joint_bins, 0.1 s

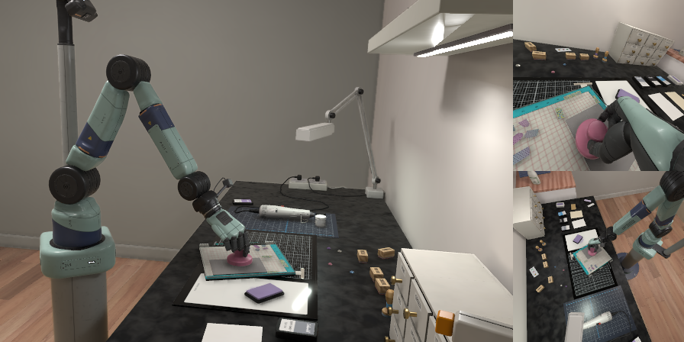R joints -60 28 -9 118 18 -7 22, 335 426 54, -12 32 -94, 94 34 0, 17, tips 15 24 124, 15 68 125, 6 45 63, -10 43 55, -22 42 51. Camera 1474 -85 551, -88 43 -20, 43 90 4

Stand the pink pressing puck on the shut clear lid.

129 129 129 128 128 127 128 5 127 125 129 128 131 129 128 128 128 128 128 128 128 128 128
